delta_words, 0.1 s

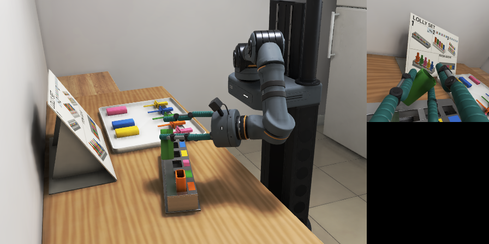R -58 415 977, -94 14 32, 1 -90 43, 50. Base. Camera 568, -2 37 93, 100 4 0

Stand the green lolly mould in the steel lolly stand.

R right 10 up 2 near 23 tipaway 7 ccw 6 tipleft 1 close 39 B500500500
